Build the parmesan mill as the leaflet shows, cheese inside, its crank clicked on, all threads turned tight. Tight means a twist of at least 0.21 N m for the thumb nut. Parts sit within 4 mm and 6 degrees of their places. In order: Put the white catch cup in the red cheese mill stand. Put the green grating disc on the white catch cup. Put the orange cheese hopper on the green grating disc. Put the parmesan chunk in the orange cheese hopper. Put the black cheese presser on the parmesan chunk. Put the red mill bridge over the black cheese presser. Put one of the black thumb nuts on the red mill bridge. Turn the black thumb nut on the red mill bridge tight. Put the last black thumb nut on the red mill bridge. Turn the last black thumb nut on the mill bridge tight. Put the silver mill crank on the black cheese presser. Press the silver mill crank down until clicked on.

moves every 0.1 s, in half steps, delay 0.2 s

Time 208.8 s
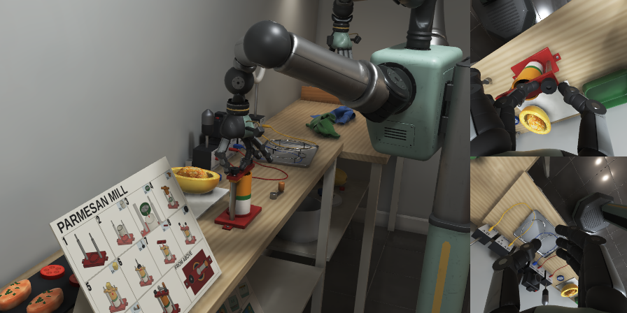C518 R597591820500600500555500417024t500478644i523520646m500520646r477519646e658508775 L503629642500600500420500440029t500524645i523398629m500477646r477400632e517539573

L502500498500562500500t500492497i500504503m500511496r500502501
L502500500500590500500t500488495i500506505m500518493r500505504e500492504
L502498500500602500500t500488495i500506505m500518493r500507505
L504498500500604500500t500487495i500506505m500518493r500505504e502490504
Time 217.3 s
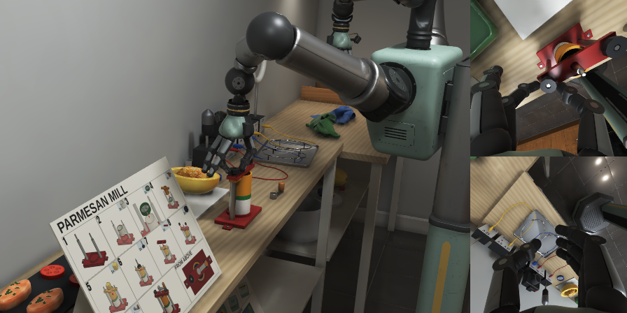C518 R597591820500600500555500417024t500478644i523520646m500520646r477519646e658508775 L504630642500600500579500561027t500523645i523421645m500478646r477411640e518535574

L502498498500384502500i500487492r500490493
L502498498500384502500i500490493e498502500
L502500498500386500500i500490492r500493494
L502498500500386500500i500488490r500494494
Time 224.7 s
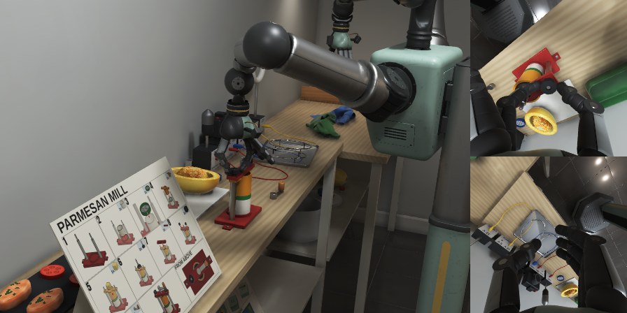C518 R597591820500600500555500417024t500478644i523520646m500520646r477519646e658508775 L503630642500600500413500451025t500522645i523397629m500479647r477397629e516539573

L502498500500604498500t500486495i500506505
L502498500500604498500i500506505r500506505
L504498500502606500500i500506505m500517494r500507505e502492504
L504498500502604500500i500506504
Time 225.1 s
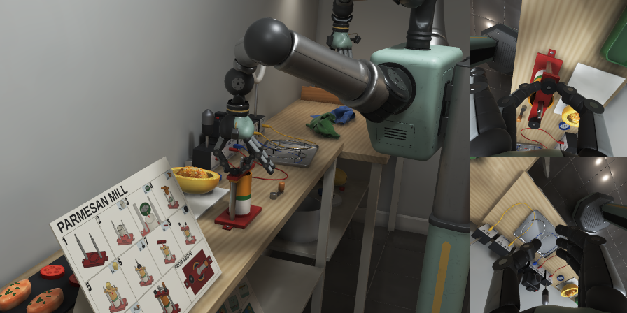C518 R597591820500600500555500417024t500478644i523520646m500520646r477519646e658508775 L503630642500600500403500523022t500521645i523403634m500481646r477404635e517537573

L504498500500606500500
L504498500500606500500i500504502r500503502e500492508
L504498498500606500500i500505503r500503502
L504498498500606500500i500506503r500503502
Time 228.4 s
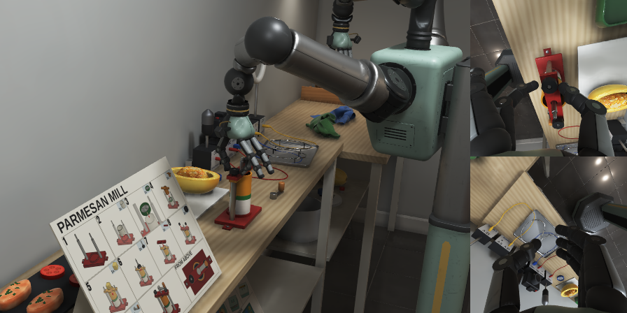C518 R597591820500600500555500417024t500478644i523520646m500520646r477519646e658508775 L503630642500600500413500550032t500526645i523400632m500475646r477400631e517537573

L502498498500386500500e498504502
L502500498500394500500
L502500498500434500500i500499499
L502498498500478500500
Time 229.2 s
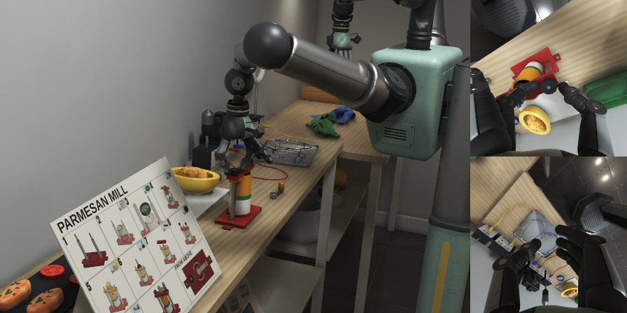C518 R597591820500600500555500417024t500478644i523520646m500520646r477519646e658508775 L503630642500600500420500439033t500526645i523399630m500475646r477398629e517539573

L502500500500518500500t500495500
L502500500500532500500t500496500m500505500
L502498498500562500500t500498499i500499499m500502499e500492504
L502498500500590500500t500493498i500501500m500508497r500503503
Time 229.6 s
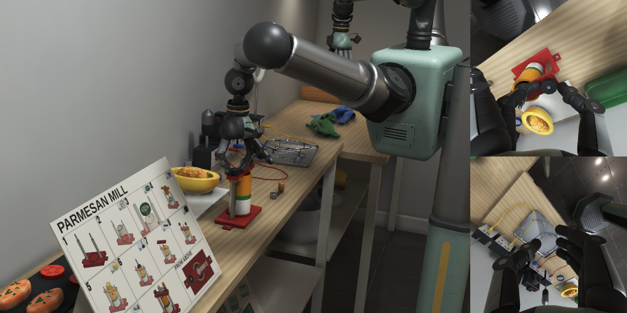C518 R597591820500600500555500417024t500478644i523520646m500520646r477519646e658508775 L503630642500600500416500445026t500523645i523399630m500479646r477398629e517539573

L502500500500602500500t500489496i500504503m500515494r500506505e500492506
L502500500500606498500t500487495i500506505m500517493
L502498500500606498500t500487495i500505504m500517494r500506505e500492506
L502498500502604500500i500504503r500506505
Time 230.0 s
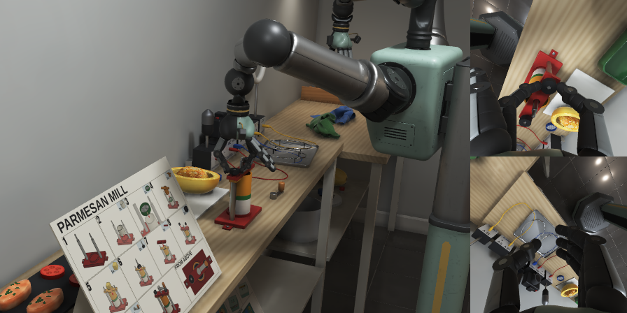C518 R597591820500600500555500417024t500478644i523520646m500520646r477519646e658508775 L503630642500600500400500503022t500521645i523403634m500482645r477400631e517538573

L504498500502604500500i500504502r500507505e502492502
L504498498500604500500i500503502r500506504
L504498500500606500500
L504498500500606500500i500505503r500505503e502490506
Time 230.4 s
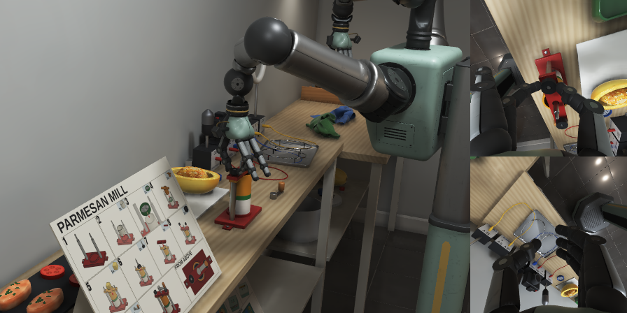C518 R597591820500600500555500417024t500478644i523520646m500520646r477519646e658508775 L503630642500600500432500574021t500521644i523409639m500482645r477407637e517536573

L504498498500604500500i500504503r500505503
L504498498500606500500
L504498498500604498500r500504502e500492506
L506498498500606498500i500498499
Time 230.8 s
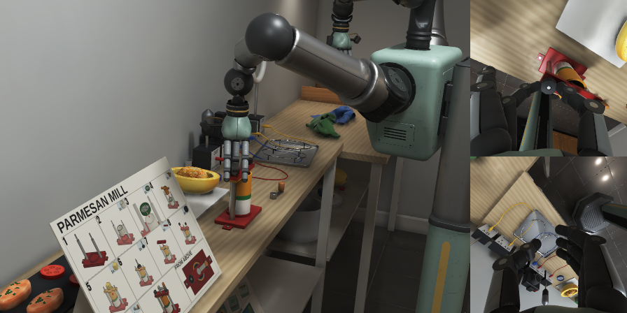C518 R597591820500600500555500417024t500478644i523520646m500520646r477519646e658508775 L503630642500600500506500600021t500521644i523413641m500482646r477413641e518535574

L506498498500604500500
L504498496500604500500t500488496r500503501e502490504
L504498496500606500500
L504498496500596500500r500503501e504486506
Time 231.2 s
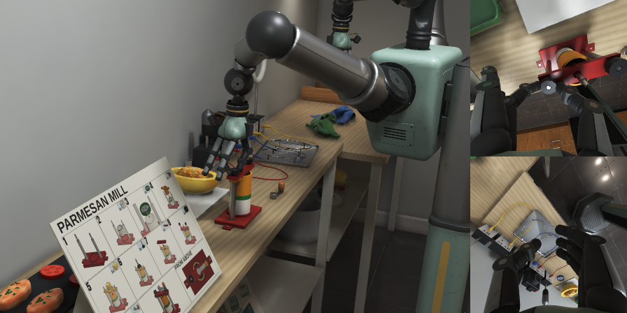C518 R597591820500600500555500417024t500478644i523520646m500520646r477519646e658508775 L503630643500600500576500565021t500520644i523413641m500481646r477417643e518534575

L504498496500560500500r500503501
hold
hold
hold
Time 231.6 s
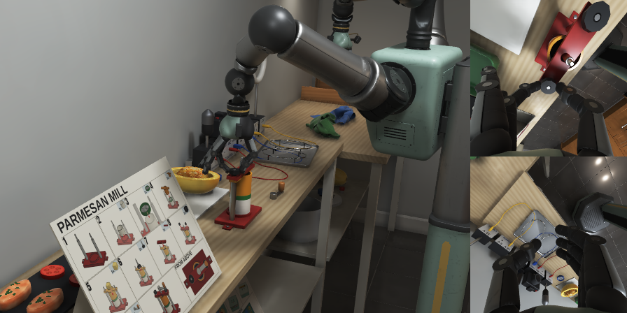C518 R597591820500600500555500417024t500478644i523520646m500520646r477519646e658508775 L503630643499600500600501505021t500520644i523413641m500481646r477421644e519531575

L504498496500498498500t500494498i500499500m500509497
L504498496500492498500t500499500m500501500e496510500
L502500496500470500500t500501500m500499500e492520496
L502500496500444500500t500501500
L502498496500418500500t500501500i500501501
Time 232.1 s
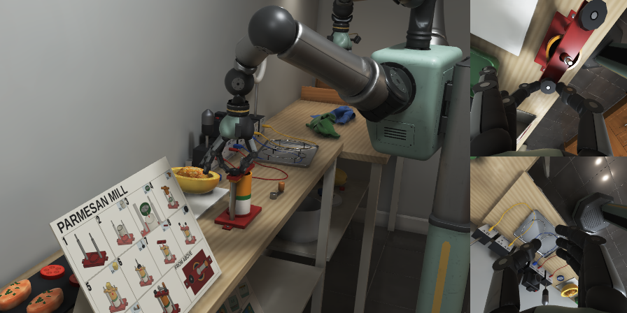C518 R597591820500600500555500417024t500478644i523520646m500520646r477519646e658508775 L503630643500600500600500506023t500520645i523413641m500480646r477422645e519532575

L502498498500396500500t500501500i500500501m500500499
L500498500500388502500t500503500m500498500e496504504
L500500498500384502500t500504500
L502500500500386500500
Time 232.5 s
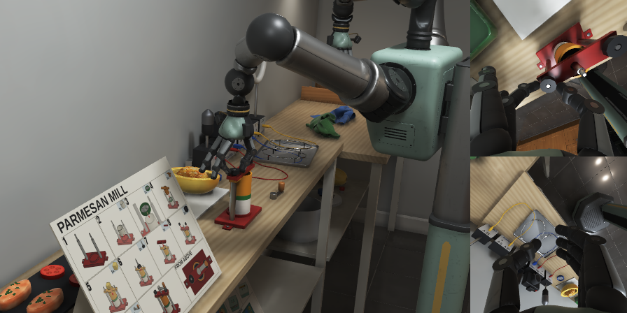C518 R597591820500600500555500417024t500478644i523520646m500520646r477519646e658508775 L504630642500600500580500560026t500522645i523412641m500479646r477422645e518535574

L502500498500386500500t500501500e496504504
L502498498500386500500i500493495r500489494
L502498498500386500500i500488491m500499500r500483491
L502498498500386500500t500501500i500490493e498502502
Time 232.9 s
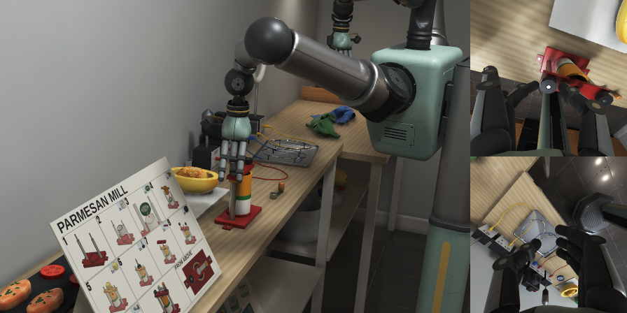C518 R597591820500600500555500417024t500478644i523520646m500520646r477519646e658508775 L503630642500600500504500600031t500525645i523414642m500477646r477422645e517536574

L502498498500386502500r500488491e500494508
L502498500500386502500i500490492r500491493
L502500500500384500500r500493494e498500502
L502500498500386500500i500496496r500495496
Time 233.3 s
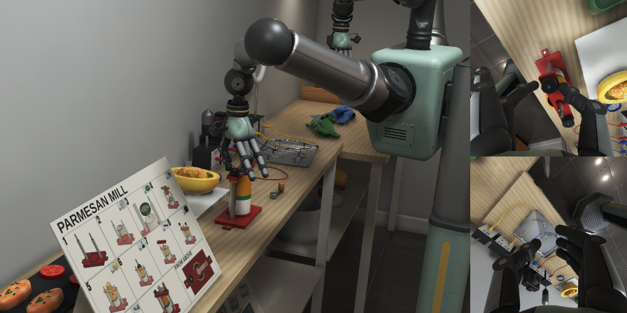C518 R597591820500600500555500417024t500478644i523520646m500520646r477519646e658508775 L503630642500600500426500568032t500526645i523405636m500476646r477405636e517537573

L502498498500386500500i500497497
L502498498500386500500i500497497r500497497e496508500
L500498498500394500500i500497498r500498498
L502500498500434500500r500498498
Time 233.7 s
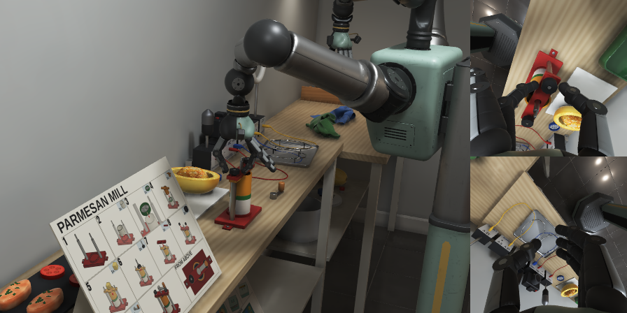C518 R597591820500600500555500417024t500478644i523520646m500520646r477519646e658508775 L504630642500600500401500486033t500526645i523401632m500476646r477399631e517538573

L502500498i500497497
Li500498498
L502498500500500500500
hold
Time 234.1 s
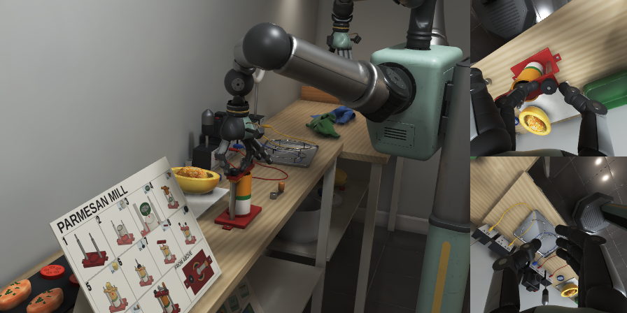C518 R597591820500600500555500417024t500478644i523520646m500520646r477519646e658508775 L503630642500600500420500440033t500526645i523399630m500476646r477399631e516540573

hold
L502498498500504500500t500498500m500501500r500498498
L502498498500508500500t500495500m500505500
L502498498500518500500
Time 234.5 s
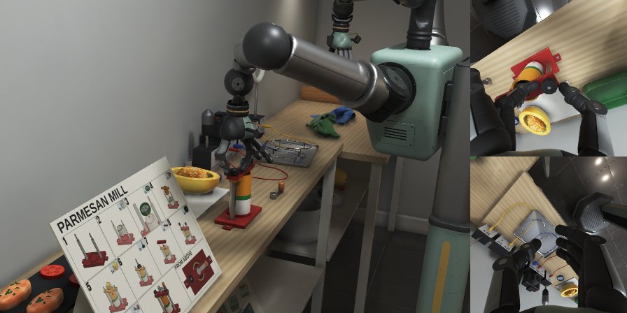C518 R597591820500600500555500417024t500478644i523520646m500520646r477519646e658508775 L503630642500600500420500439033t500526645i523397629m500476646r477399631e516539573

L502500498500532500500t500495500m500505500e500494504
L502500498500558500500t500499500m500505500
L502498498500582500500t500495499i500501501m500508498r500498498
L502500498500592500500t500484494i500505504m500524490r500501500e500494504
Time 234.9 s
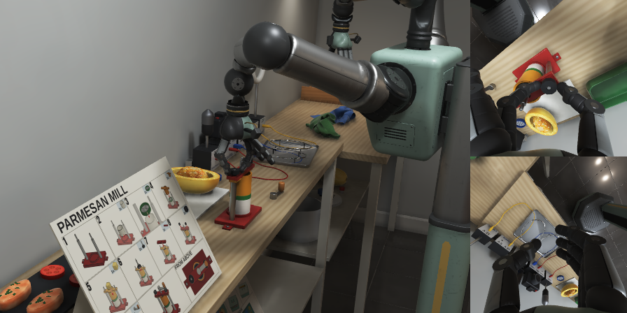C518 R597591820500600500555500417024t500478644i523520646m500520646r477519646e658508775 L503630642500600500412500452025t500523645i523397629m500480647r477400631e517539573

L500500500500594500500t500474488i500506505m500536480r500503503
L502498500500594500500t500471486i500506505m500539476r500505504e500490508
L502498500502594500500t500471486i500506505m500540476r500505504
L502498500502592500500i500506505r500506504
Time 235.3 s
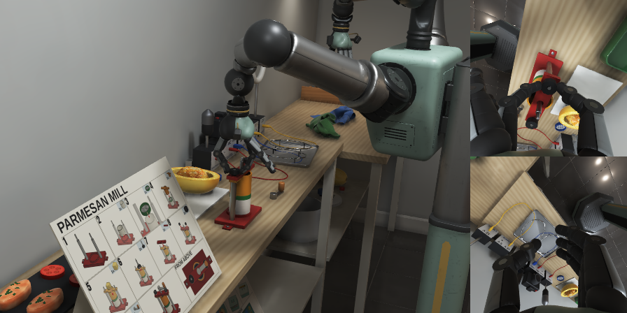C518 R597591820500600500555500417024t500478644i523520646m500520646r477519646e658508775 L503630642500600500401500516021t500521645i523401632m500482646r477403634e517538573

L504498500500594500500i500507505e502488504
L504498500500596500500i500507504r500504503
L504498500500590500500i500504503r500505503
L504498500500574500500i500505503
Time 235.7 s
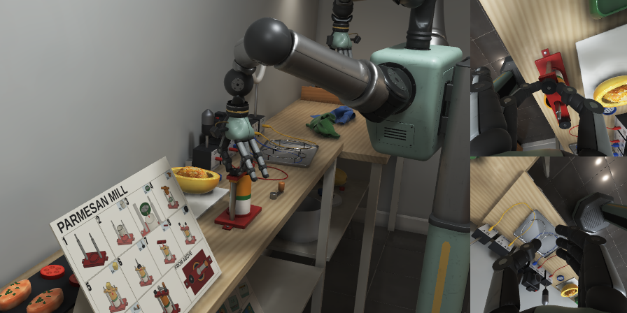C518 R596591820500600500555500417024t500478644i523520646m500520646r477519646e658508775 L503630642500600500436500577020t500520644i523408638m500483646r477410639e517536574

L504498498500558500500i500505503r500502501
L506498500500550500500i500502501r500502501e500492506
L508498500500546498500i500502501r500503501
L510498497500536498500
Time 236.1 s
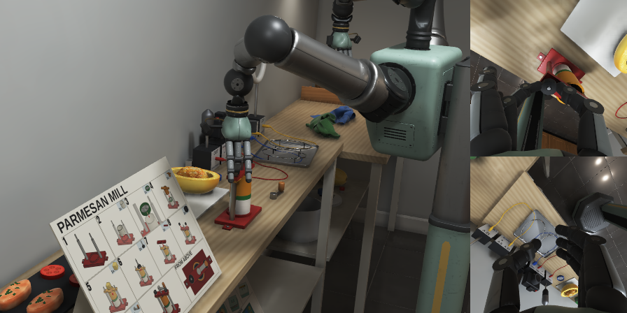C518 R596591820500600500555500417024t500478644i523520646m500520646r477519646e658508775 L503630642499600500488500599020t500520644i523415642m500483646r477414642e517536574

L510498497500522500500i500502501r500503502
L510498497500516500500i500502501r500504502
L510498497500516498500
L504498498500496500500i500502501r500501500
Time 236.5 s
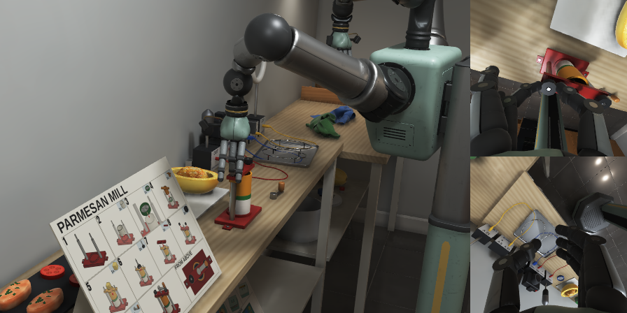C518 R596591820500600500555500417024t500478644i523520646m500520646r477519646e659508775 L502630642499600500513500599020t500520644i523416643m500483646r477417643e518535574

Lr500501500
Lr500502501
hold
hold
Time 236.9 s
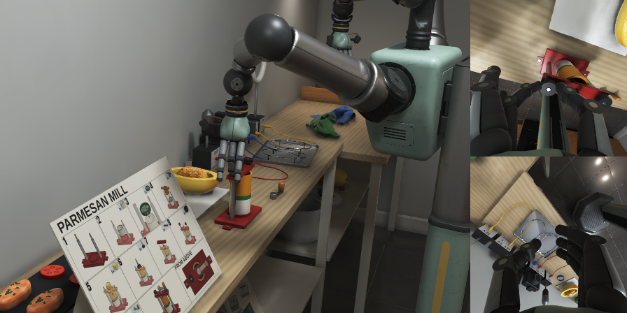C518 R597591820500600500555500417024t500478644i523520646m500520646r477519646e659508775 L502630642499600500514500599019t500520644i523418644m500483646r477420644e518535574

L502498498
hold
hold
hold
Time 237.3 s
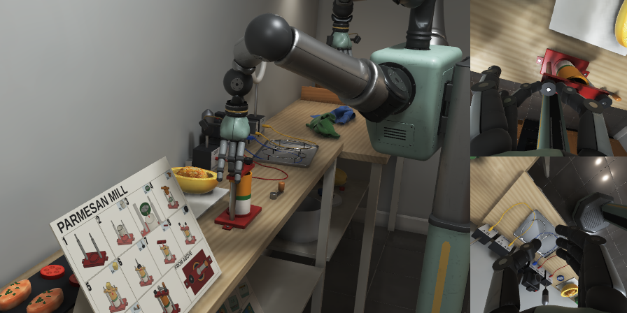C518 R597591820500600500555500417024t500478644i523520646m500520646r477519646e658508775 L502630642499600500515500599019t500520644i523418644m500483646r477422645e518535574

L502498498
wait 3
Lt500477490i500501500m500533483
Lt500491497m500514495
Lt500501500i500499500m500500501
Li500499500m500499500
hold
Lt500500499m500500499
Lt500502499m500499499
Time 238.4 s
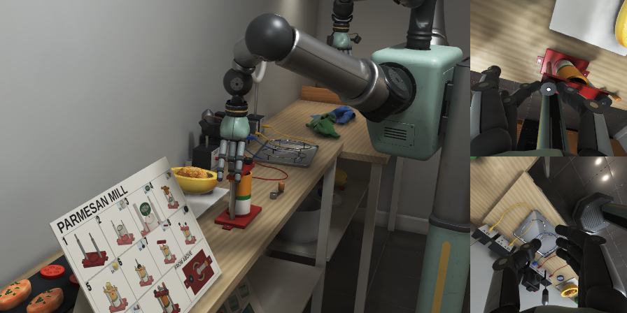C518 R597591820500600500555500417024t500478644i523520646m500520646r477519646e658508775 L502630642499600500514500599024t500522645i523418644m500481647r477422646e517535574

Lt500506500i500494497m500493500r500493496
Lt500509500i500489493m500491500r500486492
Lt500507501i500486491m500493501r500483490
Lt500503500m500497500r500487491
Li500492494r500488491
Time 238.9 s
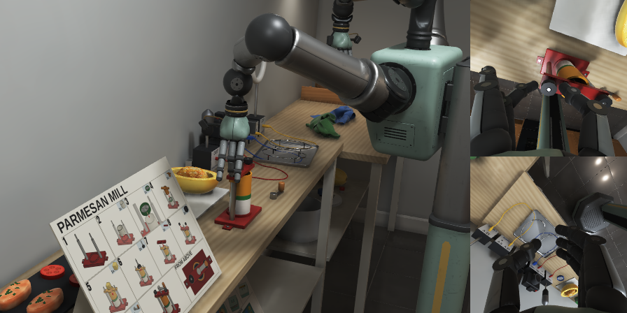C518 R597591820500600500555500417024t500478644i523520646m500520646r477519646e658508775 L502630642499600500514500599036t500528644i523411640m500474646r477414641e517535574

hold
Li500496497r500494495
Li500496497
Li500496496
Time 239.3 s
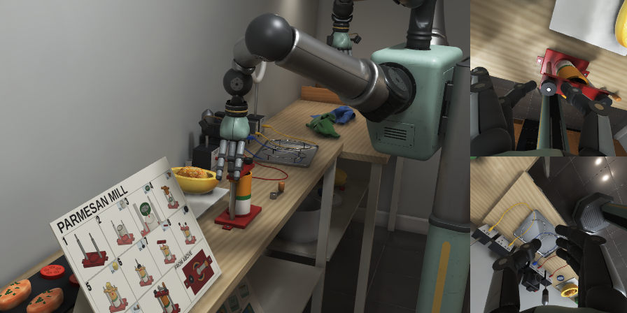C518 R597591820500600500555500417024t500478644i523520646m500520646r477519646e658508775 L502630642499600500514500599039t500529644i523404635m500472646r477400631e517535574

Li500496496r500499499
Lt500502500m500498500
L504486498t500506500i500493494m500494500
L504470498t500509500m500491500
L504452500t500509500i500496496m500492500
L504440500
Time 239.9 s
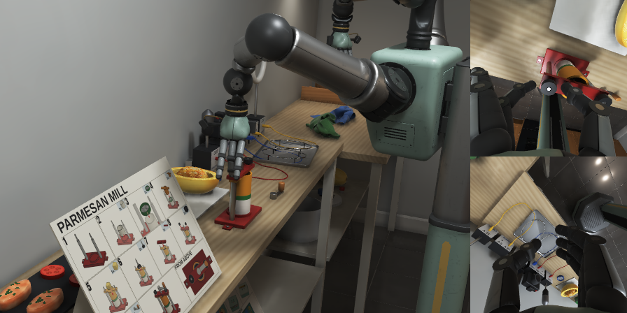C518 R597591820500600500555500417024t500478644i523520646m500520646r477519646e658508775 L502629642499600500514500599043t500531644i523402633m500470646r477398629e518535574

L502446500i500499499m500497500
L502460498i500498498
L500478498
L500492498i500497497
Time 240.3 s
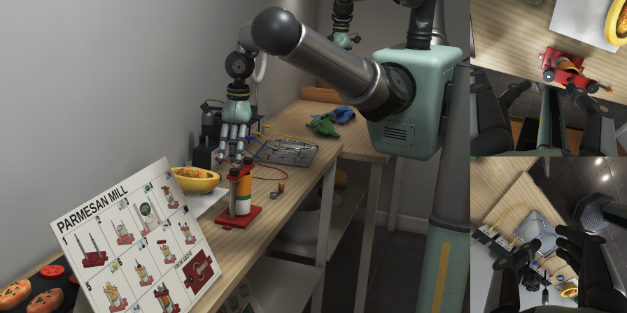C518 R597591820500600500555500417024t500478644i523520646m500520646r477519646e658508775 L503618643499600500514500599058t500539644i523400632m500463646r477398629e521531573

Li500496496
Li500496496
Li500497497
Lt500505502i500501500m500495501r500503503
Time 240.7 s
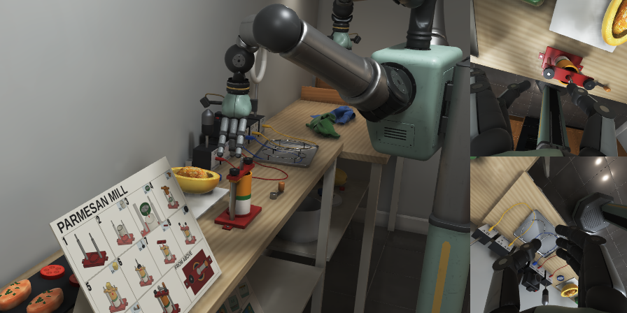C518 R597591820500600500555500417024t500478644i523520646m500520646r477519646e658508775 L503615642499600500514500599060t500540644i523400632m500462646r477398629e521530573

Lt500515504i500509506m500485503r500512509
Lt500524503i500513509m500473502r500521514
Lt500527500i500517509m500472499r500524514
Lt500524497i500511505m500482498r500518509
Li500506502m500488498r500510505
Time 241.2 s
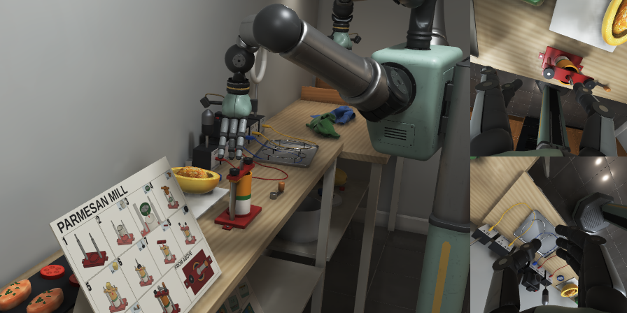C518 R597591820500600500555500417024t500478644i523520646m500520646r477519646e658508775 L503615642499600500514500599097t500556648i523414642m500442649r477412640e521530573

Li500505501
Lm500497499
L504498500500498500500t500500499i500504501m500501500r500503501
L511500511500486500500t500495500i500506501m500505500r500506501
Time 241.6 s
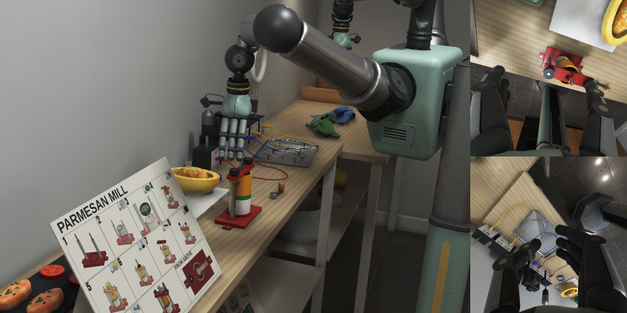C518 R597591820500600500555500417024t500478644i523520646m500520646r477519646e658508775 L503615642499600500514500599126t500575645i523424646m500426647r477425646e521530573

L520500529500470500500t500492500i500508500m500508500r500509500e493484528
L531500548500450502500t500490500i500510500m500510500r500510500e488478547
L541502562500434502500t500490499i500510499m500510499r500510499e483480559
L546502570502428500500t500492499i500510499m500510499r500510499e481484567
